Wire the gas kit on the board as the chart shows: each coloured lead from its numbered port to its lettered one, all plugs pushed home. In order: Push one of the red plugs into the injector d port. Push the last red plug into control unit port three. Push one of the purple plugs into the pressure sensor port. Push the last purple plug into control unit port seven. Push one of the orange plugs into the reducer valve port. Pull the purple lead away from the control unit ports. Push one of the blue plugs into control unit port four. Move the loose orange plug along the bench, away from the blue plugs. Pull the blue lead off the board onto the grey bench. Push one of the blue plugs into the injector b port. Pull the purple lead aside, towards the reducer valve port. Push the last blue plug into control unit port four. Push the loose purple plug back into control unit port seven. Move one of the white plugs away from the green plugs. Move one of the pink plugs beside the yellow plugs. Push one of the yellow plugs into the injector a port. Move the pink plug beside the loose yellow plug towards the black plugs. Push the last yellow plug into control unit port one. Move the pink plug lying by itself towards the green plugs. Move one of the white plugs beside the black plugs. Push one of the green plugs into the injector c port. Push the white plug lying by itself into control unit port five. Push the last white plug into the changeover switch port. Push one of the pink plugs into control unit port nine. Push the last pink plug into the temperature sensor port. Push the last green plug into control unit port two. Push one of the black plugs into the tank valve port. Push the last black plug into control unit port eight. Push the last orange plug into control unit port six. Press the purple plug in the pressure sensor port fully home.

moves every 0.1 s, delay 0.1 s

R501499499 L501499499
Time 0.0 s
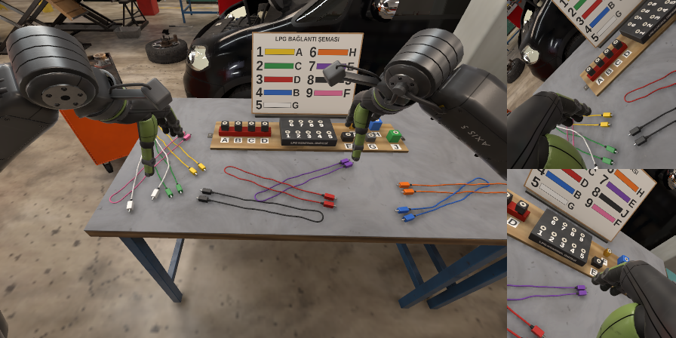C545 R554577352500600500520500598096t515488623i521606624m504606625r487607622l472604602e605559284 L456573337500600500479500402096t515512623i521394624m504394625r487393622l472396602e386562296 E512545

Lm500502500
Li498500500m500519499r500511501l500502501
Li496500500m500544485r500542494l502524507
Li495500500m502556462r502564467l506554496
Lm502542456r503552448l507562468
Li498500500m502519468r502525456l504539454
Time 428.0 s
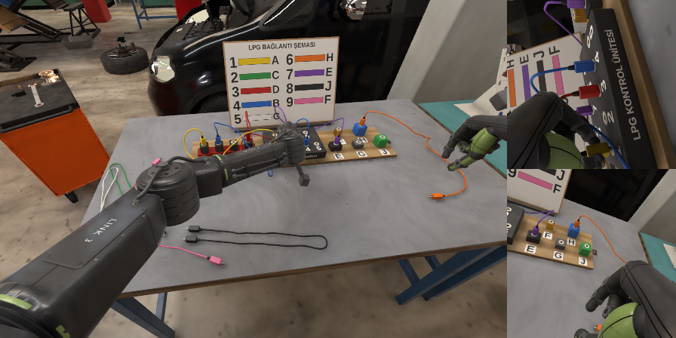C545 R605584341483599504524500597012t515528624i515566625m506544574r490540566l479539560e632548244 L518620400449562560426504433001t514464624i516442626m506455562r490457556l478458551e463575312 E504545

hold
hold
hold
L493506497
L491508497
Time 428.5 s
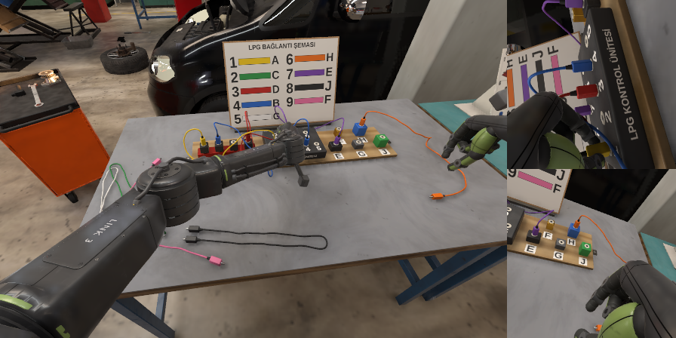C545 R605584341483599504524500597012t515528624i515566625m506544574r490540566l479539560e632548244 L518621400449562560426503433001t514464624i516442626m506455562r490457556l478458551e462576312 E504545

L491509498
L492510498
hold
hold
L496505499
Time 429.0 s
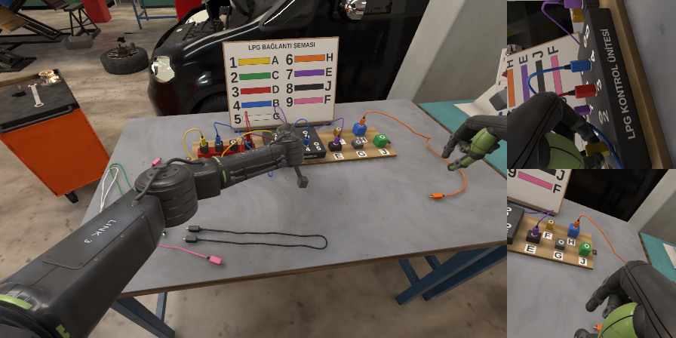C545 R605584341483599504524500597012t515528624i515566625m506544574r490540566l479539560e632548244 L517622400450562560425504434000t513463623i516441627m506455562r490457556l478458551e462576312 E504545

L499501500
L499500500
L499499499
hold
hold
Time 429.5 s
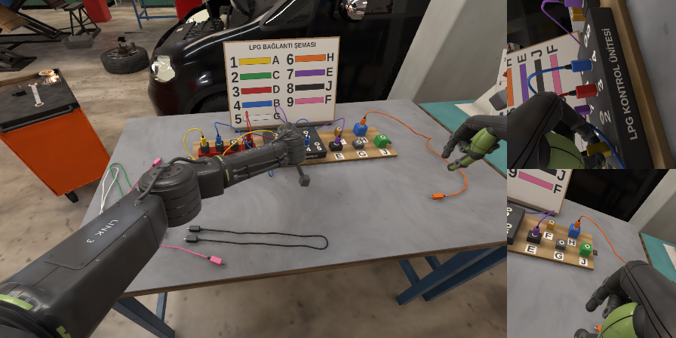C545 R605584341483599504524500597012t515528624i515566625m506544574r490540566l479539560e632548244 L518621400449563559426503433000t515464624i516441626m506455562r490457556l478458551e464575312 E504545

hold
Lt504471487i506534483
L498500498t503479492i504525489m500500502r500501502l501501502
Lt501495498i501507496m500501507r500503506
Lt500506500i499495499m500500507r500503509l501503507
Lt500508500i499493499m500501509l500502504
Lt501509501i499493500l500501503
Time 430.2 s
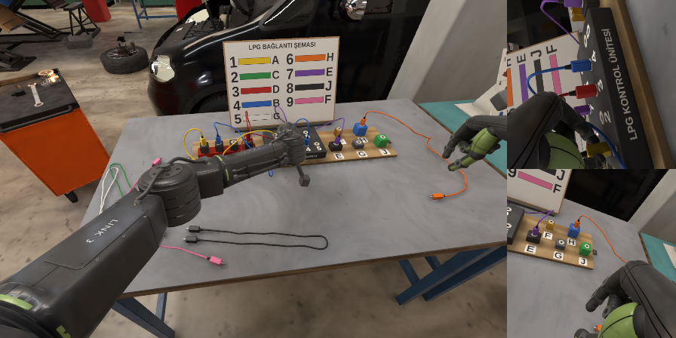C545 R605584341483599504524500597012t515528624i515566625m506544574r490540566l479539560e632548244 L518621400449563559426503433003t514465624i516440625m506456568r490459561l479459554e463575311 E504545

Lt501505501i500494500r500500502l500500502
Lt501501501i500496500m500500502
Lt500499500m500500501
R499499499 Ll500500502
hold
L501497497i499500500
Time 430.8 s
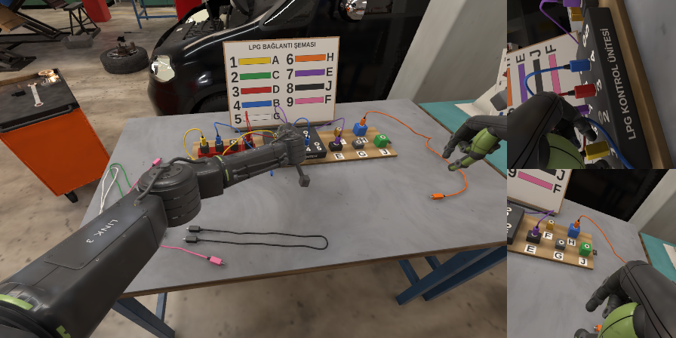C545 R605584341483599504524500597012t515528624i515566625m506544574r490540566l479539560e632548244 L518621400449563559426502433013t515472625i515432625m506456574r490460566l478461559e463576311 E504545

L504493494l501500500
L507488489i500501500e501493502
L510482485i500501500
L512476484i500501500
L512471485i500501500
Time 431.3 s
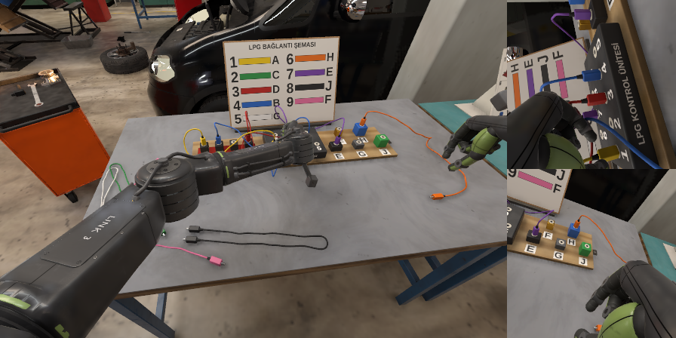C545 R605584341483599504524500597012t515528624i515566625m506544574r490540566l479539560e632548243 L522616395449563559426502433012t515472624i515434625m506456574r490460566l479461559e463573312 E504545

L508472489
L503477495
L499477498499498499500
L498469499497495497500e505480502
L494469500496491496500e508474502
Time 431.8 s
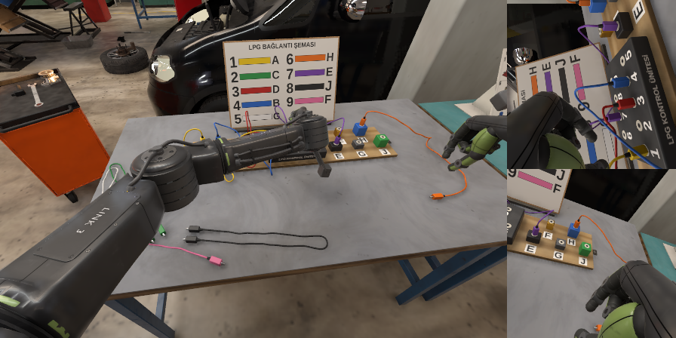C545 R605584341483599504524500597012t515528624i515566625m506544574r490540566l479539560e632548244 L525602392448564557427503431012t515472624i515434625m506456574r490460566l479461559e463568314 E504545

L488479500495487494500e508480501
L481490499494485492500e502491501
L475498499493484492500e495492501
L471502499494484491500e489491503
L470502498495484491500
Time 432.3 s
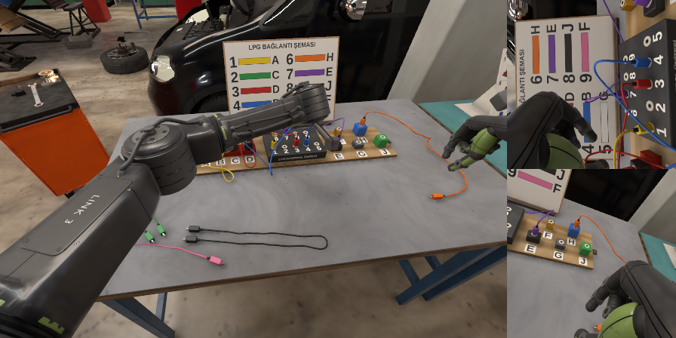C545 R605584341483599504524500597012t515528624i515566625m506544574r490540566l479539560e632548244 L516596391445576536447502415012t515472624i515434625m506456574r490460566l479461559e463559315 E504545

L470503498495484491500
L471503498496484491500e486499502
L471503498497484491500
L470503498497485490500
L470504497497485490500
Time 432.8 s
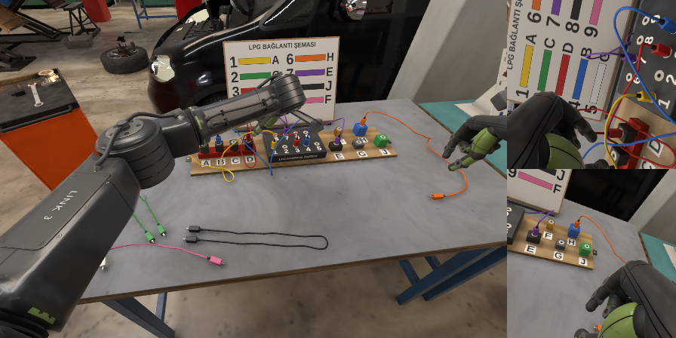C545 R605584341483599504524500597012t515528624i515566625m506544574r490540566l479539560e632548243 L501598390453587514475502403012t515472624i515434625m506456574r490460566l479461559e454558317 E504545

L470503497498484490500
L470503497499484490500
L470503497500484490500
L470504497500485490500
L470503497501485489500
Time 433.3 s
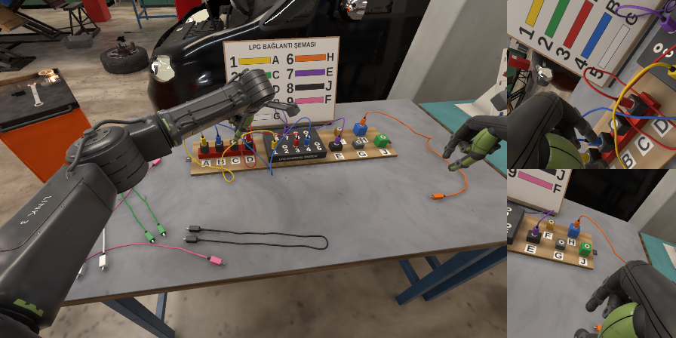C545 R605584341483599504524500597012t515528624i515566625m506544574r490540566l479539560e632548243 L486601388469595500505502400012t515472624i515434625m506456574r490460566l479461559e441561317 E504545

L476502497501488492500
L488501498500494497500
hold
L500499499500500500500
hold
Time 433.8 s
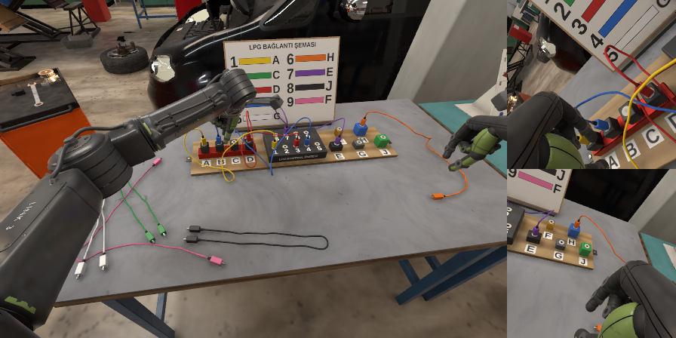C545 R605584341483599504524500597012t515528624i515566625m506544574r490540566l479539560e632548243 L479602387478597497519501402012t515472624i515434625m506456574r490460566l479461559e434564316 E504545

hold
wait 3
L499499499
hold
hold
L486501498501493495500e489500498
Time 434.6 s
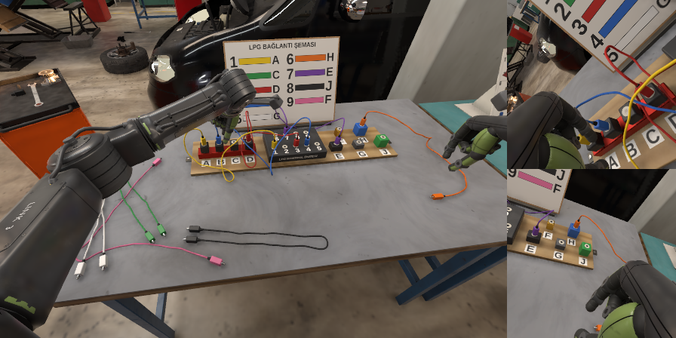C545 R605584341483599504524500597012t515528624i515566625m506544574r490540566l479539560e632548243 L479602387478597497519501402012t515472624i515434625m506456574r490460566l479461559e434564316 E504545

L474503497502487491500
L468504496503485490500
L469504496504484490500
L470504496504484491500
L471504495504485491500
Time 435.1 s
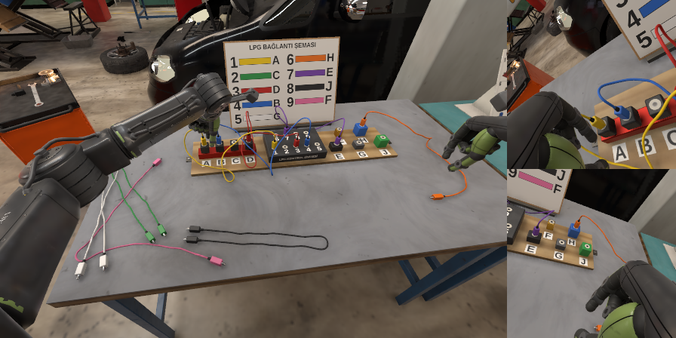C545 R605584341484599504524500597012t515528624i515566625m506544574r490540566l479539560e632548243 L466605386494600499543501410012t515472624i515434625m506456574r490460566l479461559e423567313 E504545

L470504495505485491500
L470504496506485491500
L470504496506485492500e478505489
L470505495506484492500
L471504495507484492500
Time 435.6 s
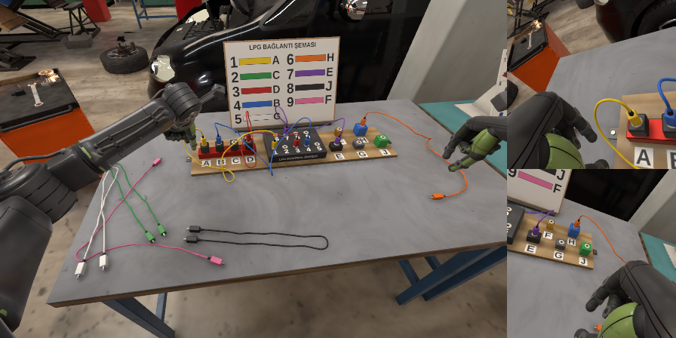C545 R606584341483599504524500597012t515528624i515566625m506544574r490540566l479539560e632548243 L451607385509599510567501426012t515472624i515434625m506456574r490460566l479461559e411572307 E504545

L471504494508485493500
L471504495508485494500
L471505495508485494500
L471505495509485494500
L472505494509484495500
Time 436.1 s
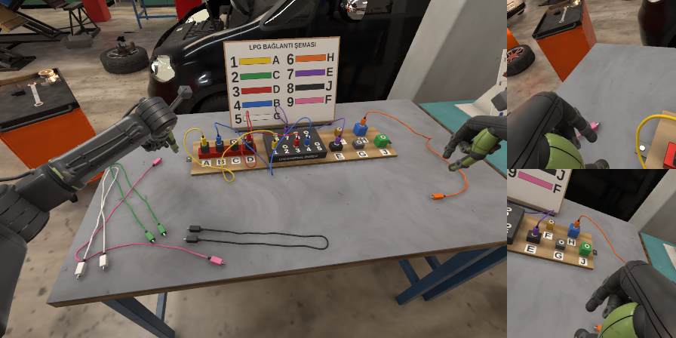C545 R606584341483599504524500597012t515528624i515566625m506544574r490540566l479539560e632548243 L436610383517594528586501448012t515472624i515434625m506456574r490460566l479461559e400577299 E504545

L472505494509484496500
L473505495510485496500
L473504495510485497500e489504488
L474505495510485498500e492503491
L479509496510485498500
